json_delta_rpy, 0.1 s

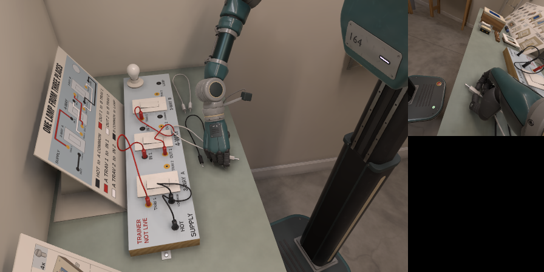R 280 -177 -6, -20 10 -97, 43 91 0, 1, tips 18 35 105, 19 57 107, 6 44 72, -10 41 63, -21 39 57. Base. Camera 609 394 787, -28 -63 -72, -92 39 1

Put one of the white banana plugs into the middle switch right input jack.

{"arm": {"position": {"x": -0.2, "y": 0.1, "z": 3.7}, "grip": 0.00, "index": {"index_x": -0.2, "index_y": 0.2, "index_z": 1.1}, "middle": {"middle_x": 0.0, "middle_y": 0.0, "middle_z": -1.2}, "ring": {"ring_x": 0.0, "ring_y": 0.0, "ring_z": -1.3}, "little": {"little_x": 0.5, "little_y": 0.0, "little_z": -1.2}}}
